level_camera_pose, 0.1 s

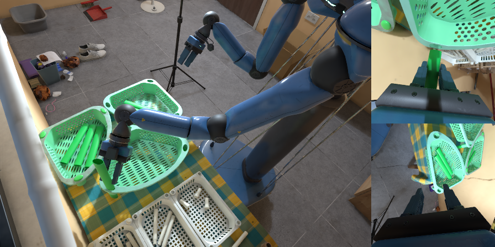R 83 711 874, -45 80 -40, -60 -60 -52, 50. L -167 753 287, -20 64 -74, 97 0 -26, 31. Base. Camera 922, 10 81 58, 99 -13 0
R521678469455580460440440448050 L458688322480564426597500474031 B500500500

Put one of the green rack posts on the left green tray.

L458688322479564426596500473029
